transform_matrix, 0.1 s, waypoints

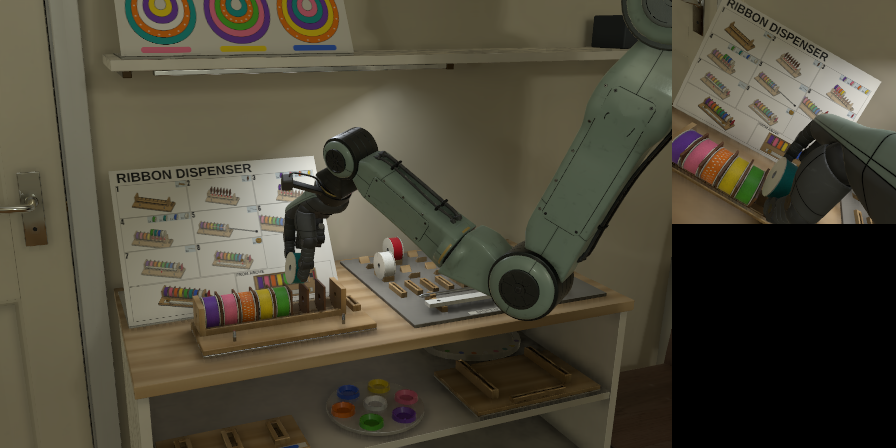R 653 143 114, 5 15 -99, 95 -32 0, 34, tips 20 20 149, 20 91 150, 8 54 76, -13 52 67. Base. Camera -320 851 542, 74 -61 -28, -64 -77 0
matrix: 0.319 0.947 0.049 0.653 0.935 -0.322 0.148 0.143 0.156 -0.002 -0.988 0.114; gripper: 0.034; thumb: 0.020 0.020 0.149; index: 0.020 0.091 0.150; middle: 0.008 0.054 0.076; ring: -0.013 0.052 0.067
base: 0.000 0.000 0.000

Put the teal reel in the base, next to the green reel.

matrix: 0.319 0.947 0.048 0.652 0.935 -0.322 0.148 0.141 0.156 -0.002 -0.988 0.108; gripper: 0.018; thumb: 0.020 0.032 0.147; index: 0.022 0.078 0.148; middle: 0.008 0.053 0.077
base: 0.000 0.000 -0.001
